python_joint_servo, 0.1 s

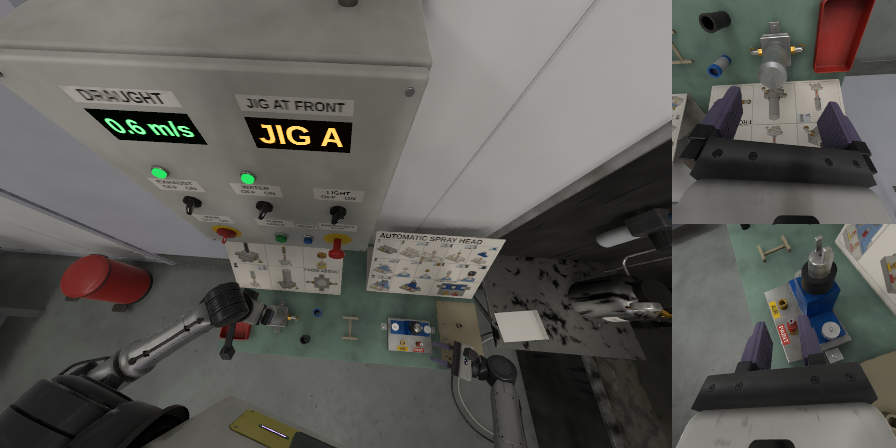R joints -12 27 0 72 93 -86 61, 270 -313 87, 0 90 -44, 100 0 0, 34. L joints -25 40 -18 141 26 -99 41, 196 264 245, 0 0 -100, 0 100 0, 94. Torso joints 517. Base. Camera 219 19 939, 41 14 -90, 32 -95 0
right.servo_j([-0.214, 0.475, 0.009, 1.263, 1.622, -1.497, 1.064])
right.gripper.move(0.034)
left.servo_j([-0.444, 0.703, -0.312, 2.460, 0.445, -1.734, 0.721])
left.gripper.move(0.094)
torso.move(0.517)
base.move(0.000, 0.000, 0.000)

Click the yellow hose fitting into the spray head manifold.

right.servo_j([-0.074, 0.585, -0.208, 1.245, 1.410, -1.618, 0.934])
right.gripper.move(0.036)
left.servo_j([-0.445, 0.704, -0.311, 2.460, 0.446, -1.733, 0.721])
